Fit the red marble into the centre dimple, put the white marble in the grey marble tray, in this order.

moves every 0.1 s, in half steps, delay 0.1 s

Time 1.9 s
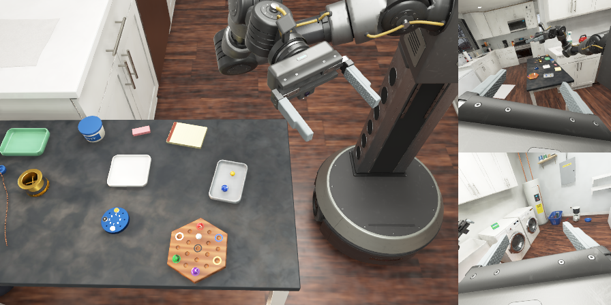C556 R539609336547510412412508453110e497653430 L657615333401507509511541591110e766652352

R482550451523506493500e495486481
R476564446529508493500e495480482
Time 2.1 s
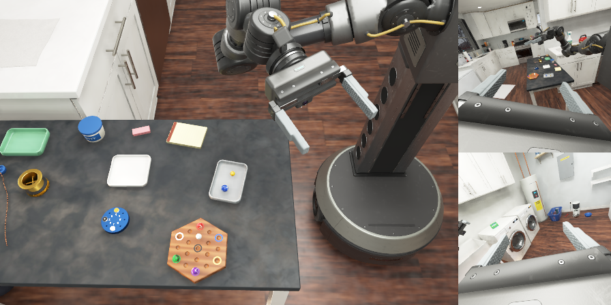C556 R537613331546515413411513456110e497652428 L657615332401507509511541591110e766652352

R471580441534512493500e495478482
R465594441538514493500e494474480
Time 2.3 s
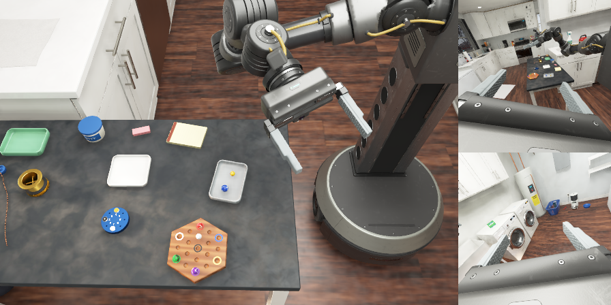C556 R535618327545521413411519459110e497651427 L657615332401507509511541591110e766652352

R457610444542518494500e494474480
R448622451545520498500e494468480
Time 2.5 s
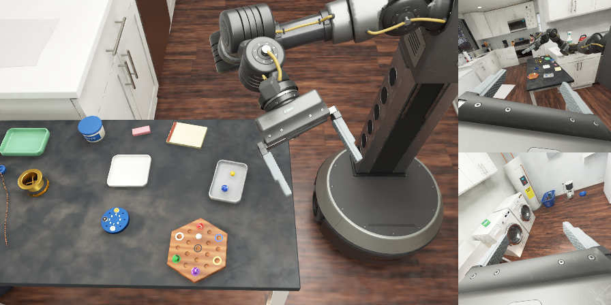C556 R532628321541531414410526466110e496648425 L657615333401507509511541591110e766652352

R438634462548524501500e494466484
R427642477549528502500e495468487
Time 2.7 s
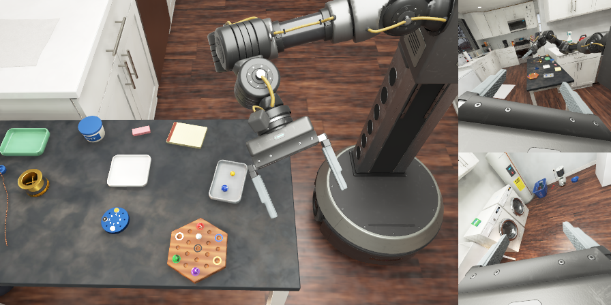C556 R525644316534547419407532479110e495644423 L657615332401507509511541591110e766652352

R417646494550530507500e495470491
R407648513549532508500e495468491
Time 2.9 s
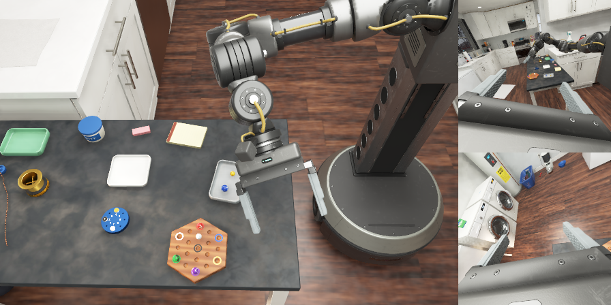C556 R519654314528557423406533490110e495642422 L657615332401507509511541591110e766652352

R401640531547532512500
R396630548546532514500
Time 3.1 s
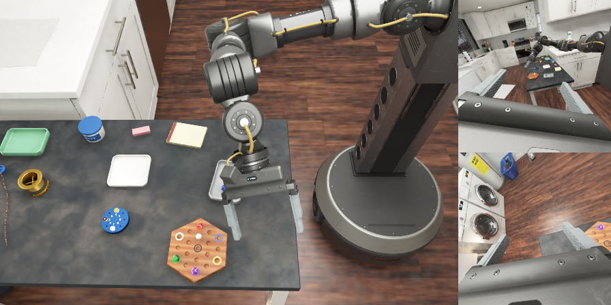C556 R510668316519570431405531505110e495639421 L657615332401507509511541591110e766652352

R395618561544532515500e496472498
R397602570541530516500e497470503
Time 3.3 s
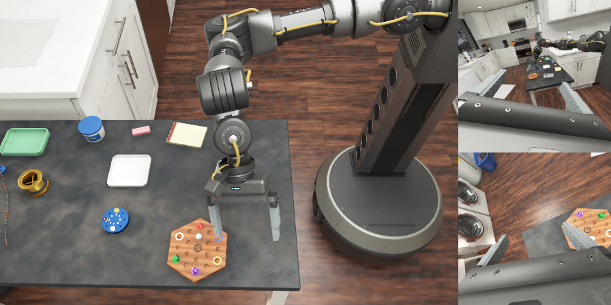C556 R500681320509580441405524519110e494637421 L657615332401507509511541591110e766652352

R403584575537528516500e497472503
R415566574530524516500e498480505
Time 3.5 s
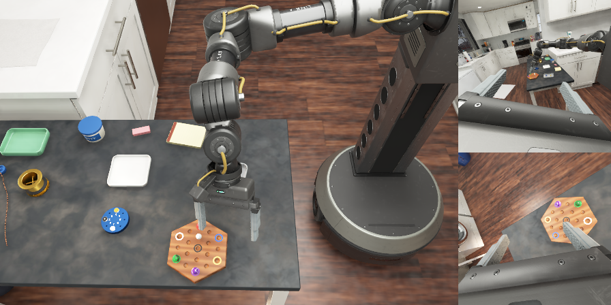C556 R490690327499588452406516531110e494634421 L657615332401507509511541591110e766652352

R429552567525520513500e498488504
R442540557521516512500e499492502
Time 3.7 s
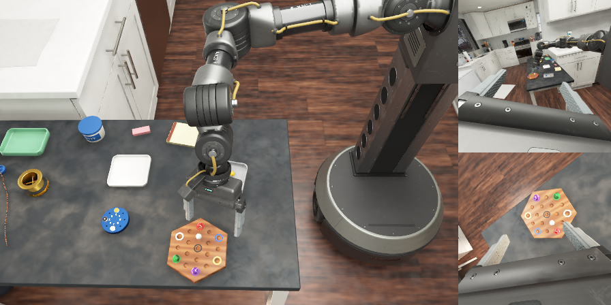C556 R482696334492591460408509539110e494632421 L657615332401507509511541591110e766652352

R457526542516512509500
R475514526
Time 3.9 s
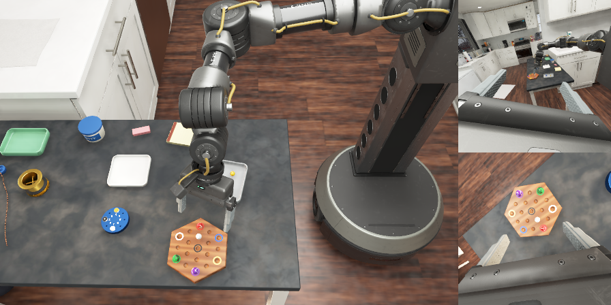C556 R477700339487594467410503544110e493631422 L657615332401507509511541591110e766652352

R490506513
R498500504502500501500
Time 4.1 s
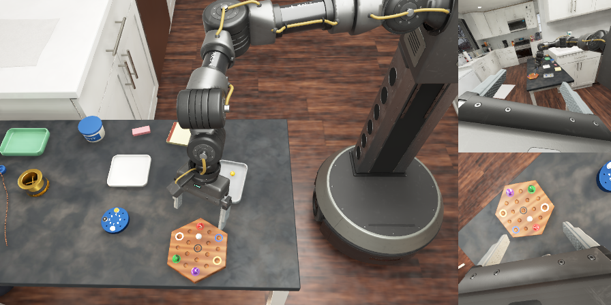C556 R475701342485594470411501546110e493630422 L657615332401507509511541591110e766652352

hold
hold
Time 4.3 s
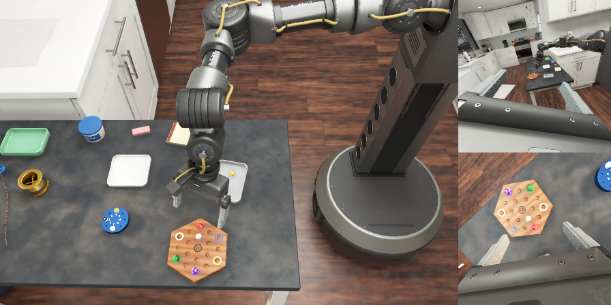C556 R475701342485594470411500546110e493630422 L657615333401507509511541591110e766652352

hold
R498506499500502500460
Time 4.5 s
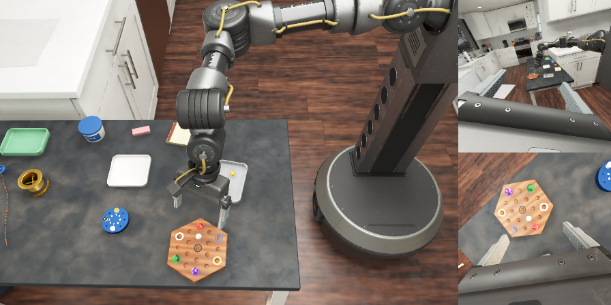C556 R475702342485594470411500546110e493631422 L657615332401507509511541591110e766652352

R499516497500502500460
R499528493500500500460
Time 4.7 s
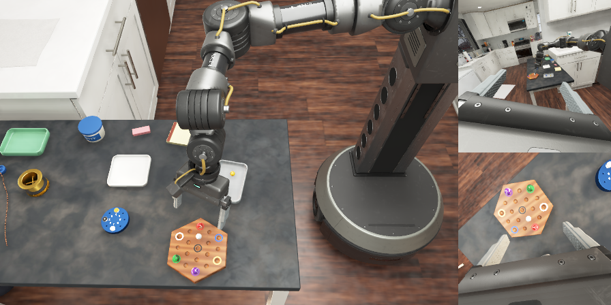C556 R474702342485594470411500546110e494631422 L657615332401507509511541591110e766652352

R498536490499500502460
R498538490499500502460
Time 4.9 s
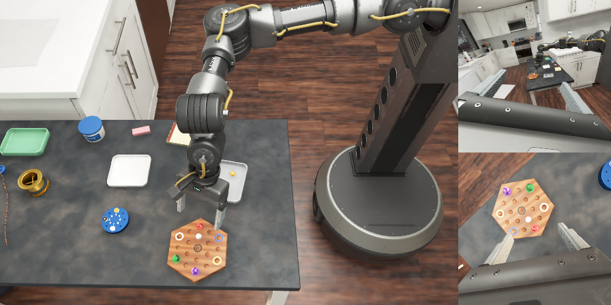C556 R474705341485594470411500546084e494633421 L657615332401507509511541591110e766652352

R497534492500502500460
R499528493500500500460
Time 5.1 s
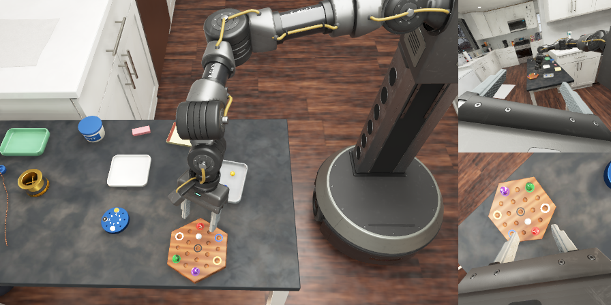C556 R474709340484594470411500546059e494635420 L657615332401507509511541591110e766652352

R498522495500500500473
R497514497
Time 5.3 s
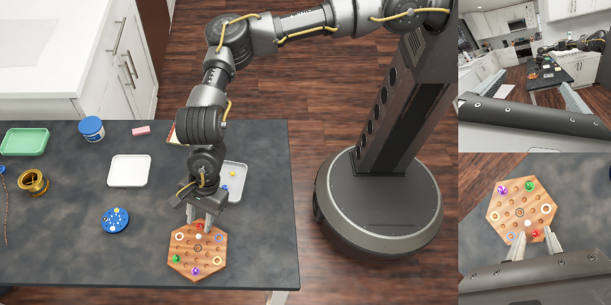C556 R474711339484594470411500547030e495638419 L657615332401507509511541591110e766652352

R499508497
hold
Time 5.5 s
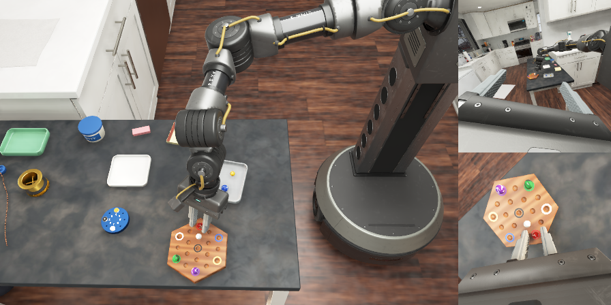C556 R473713339484594470412500547024e495639419 L657615332401507509511541591110e766652352

R500502500
R500500500500500500475
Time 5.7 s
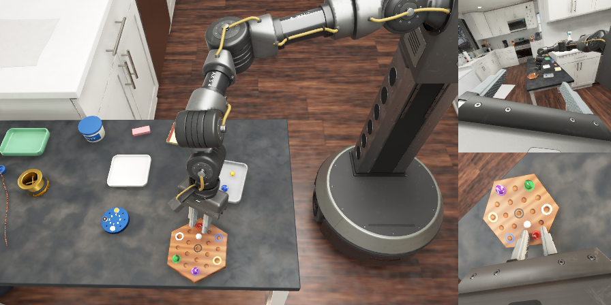C556 R473713339484594470412500547024e495639418 L657615332401507509511541591110e766652352

hold
hold
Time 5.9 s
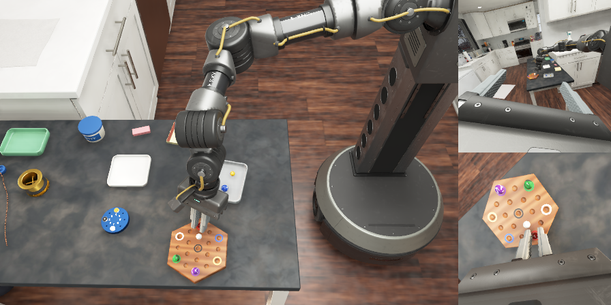C556 R473713339484594470412500547012e495639418 L657615332401507509511541591110e766652352

R500500500
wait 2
R502494501
R503488503
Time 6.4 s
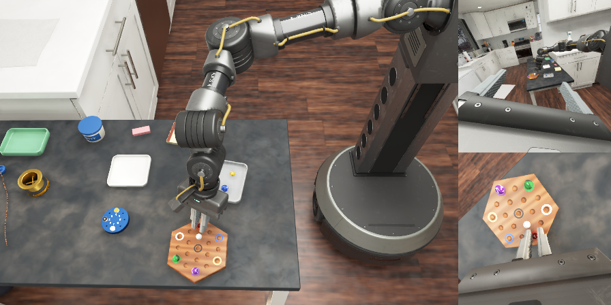C556 R474713339484594470412500547012e495639418 L657615332401507509511541591110e766652352

R503478508
R504472506
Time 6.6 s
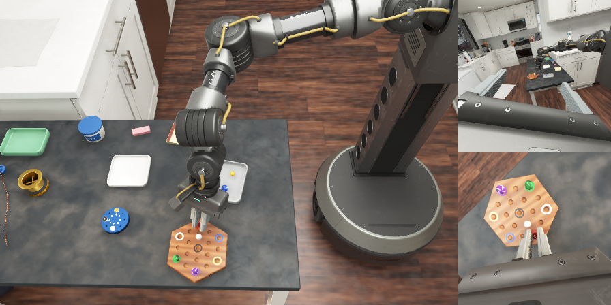C556 R474712339484594470412500547012e495639419 L657615332401507509511541591110e766652352

R504470491
R501472472
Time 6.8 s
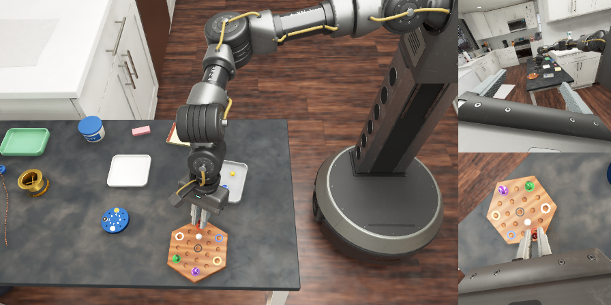C556 R474709340484594470412500547012e494637420 L657615333401507509511541591110e766652352

R498484455
R499494447e514524443
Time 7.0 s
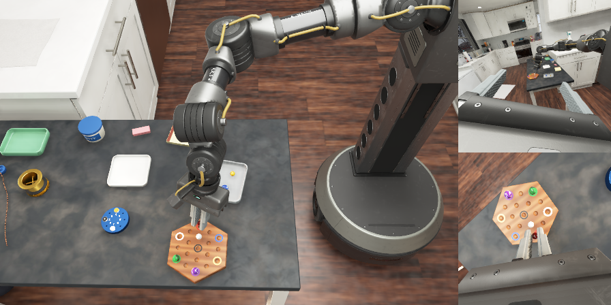C556 R474706335484594470411500547012e496640415 L657615333401507509511541591110e766652352

R501504448e515516447
R500506456e512506457
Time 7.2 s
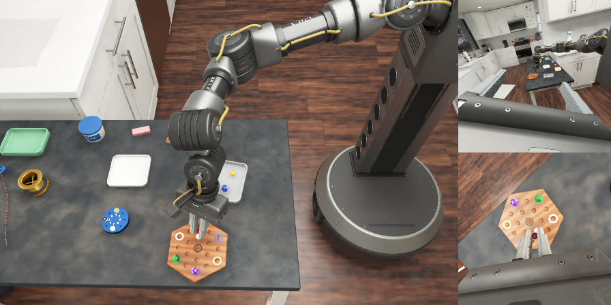C556 R474706331485594470411500546012e496641412 L657615332401507509511541591110e766652352

R501506474
hold
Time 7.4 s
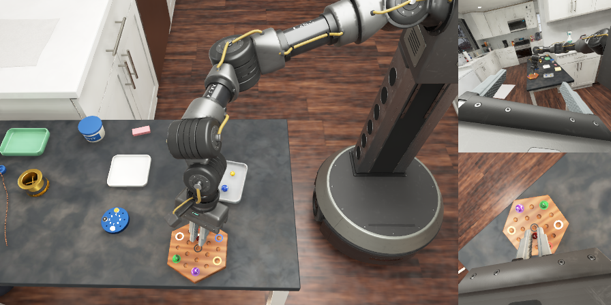C556 R474707327484594470412500547012e498642407 L657615332401507509511541591110e766652352

R500500500
hold
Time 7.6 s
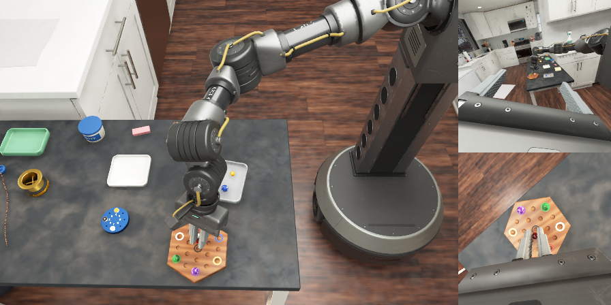C556 R474707327484594470412500547012e498642406 L657615332401507509511541591110e766652352

hold
R497512497
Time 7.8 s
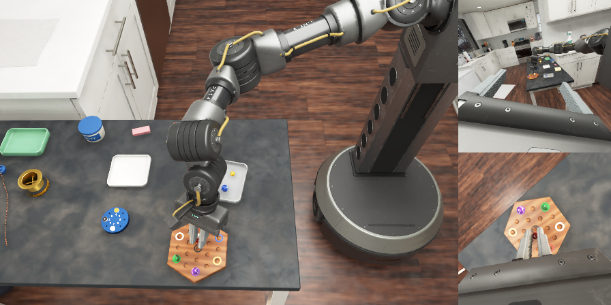C556 R474707327484594470412500547012e498642406 L657615333401507509511541591110e766652352

R494526493
R494530493500498500500
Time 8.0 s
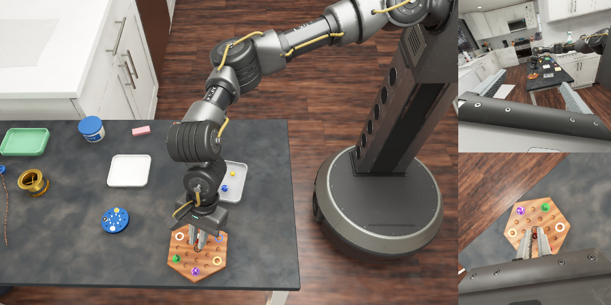C556 R474708326484594470412500547012e498642405 L657615332401507509511541591110e766652352

R494522493
R497514497
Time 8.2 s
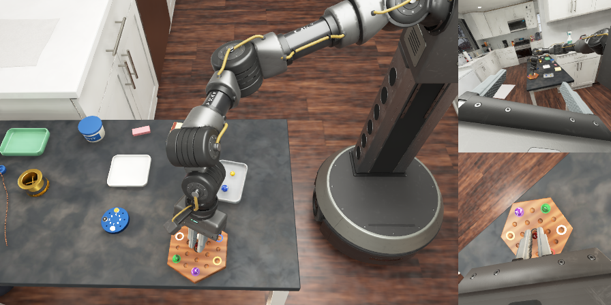C556 R473711326484594470411500546012e499644404 L657615332401507509511541591110e766652352

R499508497
hold
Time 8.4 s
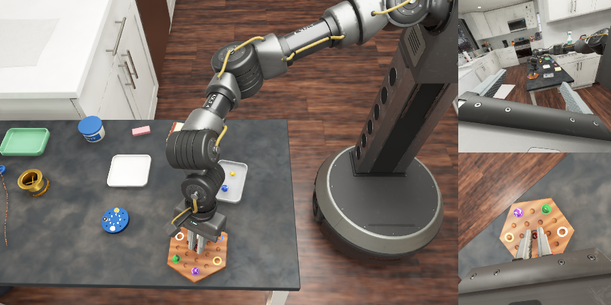C556 R473713325484594470411500546012e499645404 L657615332401507509511541591110e766652352

R501502498500500500515
R500502500500500500513
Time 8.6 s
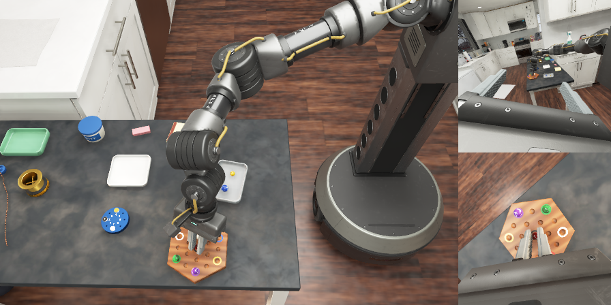C556 R473713325484594470411500546012e499645404 L657615332401507509511541591110e766652352

R500500500
hold
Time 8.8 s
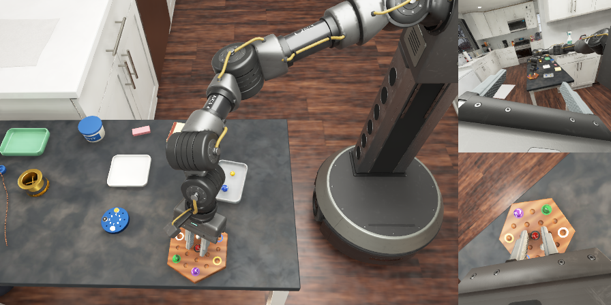C556 R473713325484594470411500546027e499645404 L657615332401507509511541591110e766652352

hold
hold
hold
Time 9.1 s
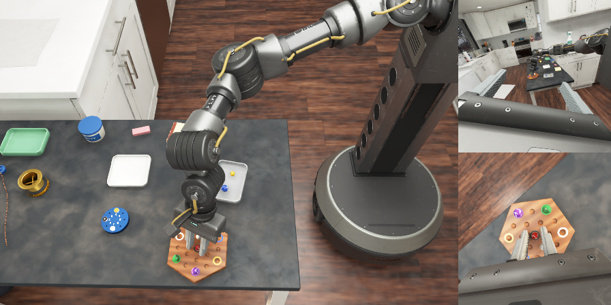C556 R473713325484594470411500546025e499645404 L657615332401507509511541591110e766652352

hold
R501494503
R503488503
R504478506
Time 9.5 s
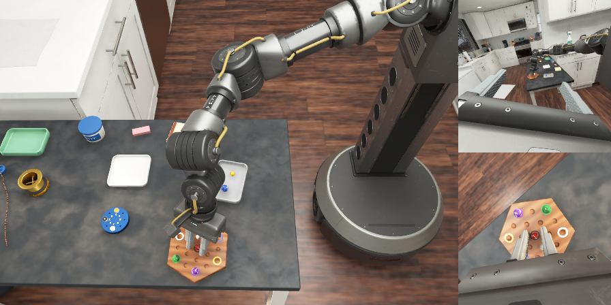C556 R473713325484594470411500546025e499645404 L657615332401507509511541591110e766652352

R505472509
R504470515
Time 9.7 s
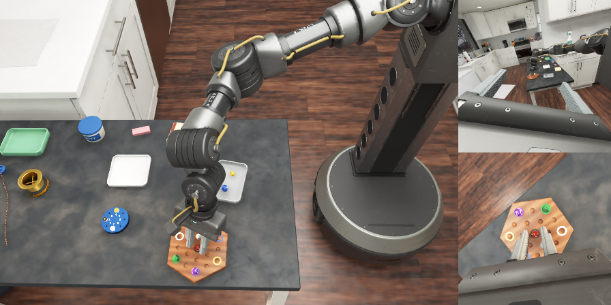C556 R473711326484594470411500546025e499644404 L657615332401507509511541591110e766652352

R504474521
R501482527
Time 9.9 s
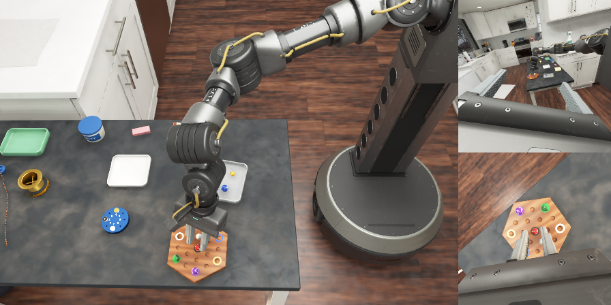C556 R473707327484594470411500546025e497641407 L657615332401507509511541591110e766652352

R502494529
R500504529
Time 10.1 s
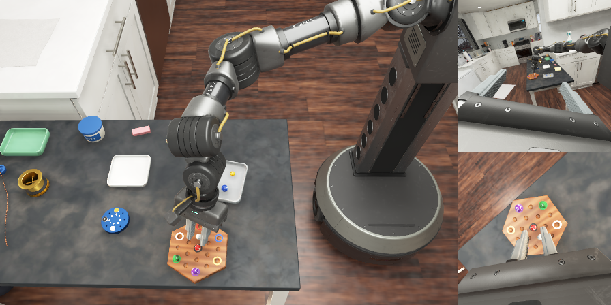C556 R474706329484594470411500546025e497641409 L657615332401507509511541591110e766652352

R503508523
R502506514
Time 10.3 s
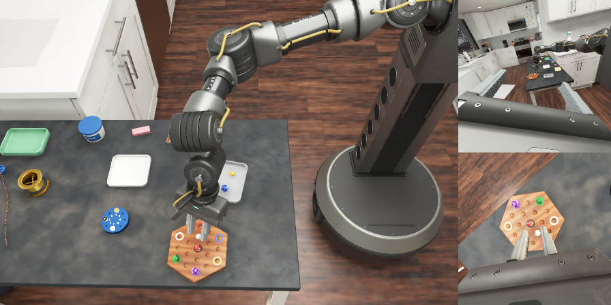C556 R474706332484594470411500546025e496639412 L657615332401507509511541591110e766652352

hold
hold
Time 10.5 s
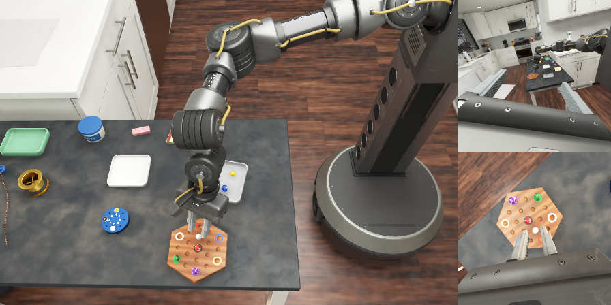C556 R474707334484594470411500546025e495638413 L657615332401507509511541591110e766652352

hold
R497512497
R497526492
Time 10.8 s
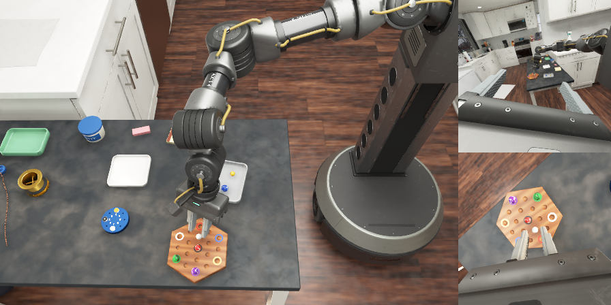C556 R474707334484594470411500546025e495638414 L657615332401507509511541591110e766652352

R495530491
R497522492
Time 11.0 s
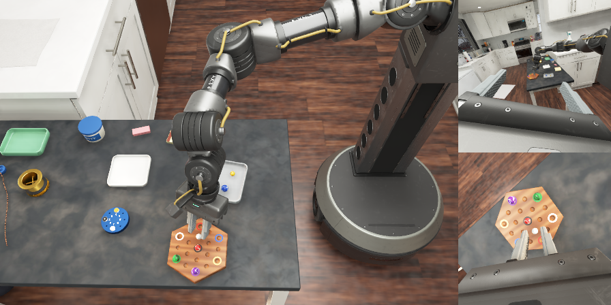C556 R474710333485594470411500546025e496640412 L657615333401507509511541591110e766652352

R497514497
R499508497
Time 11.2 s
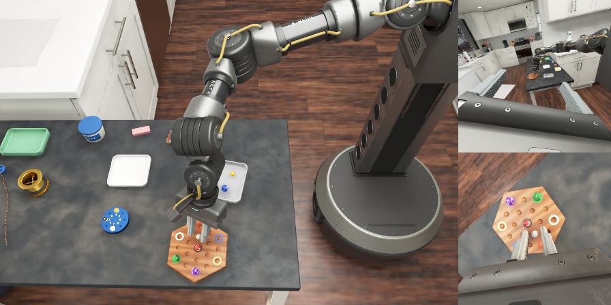C556 R473712332485594470411500546025e496641412 L657615332401507509511541591110e766652352

hold
R501502498
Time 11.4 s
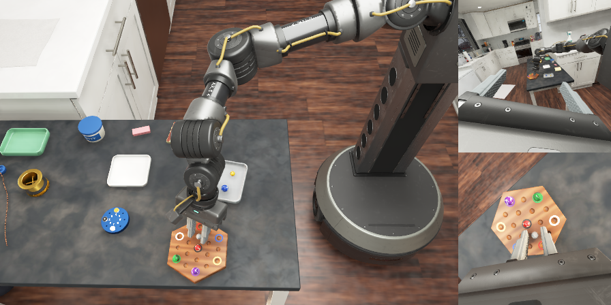C556 R473713332485594470411500546025e496641411 L657615332401507509511541591110e766652352

hold
R500500500500500500475
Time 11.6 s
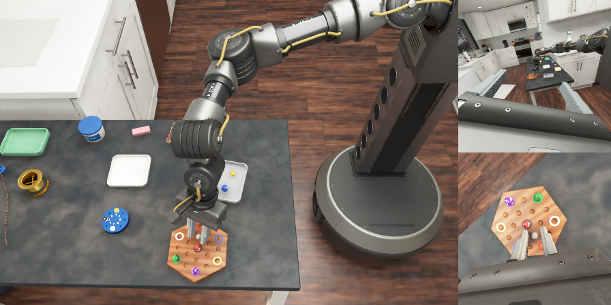C556 R473713332484594470411500546025e497642411 L657615332401507509511541591110e766652352

hold
hold
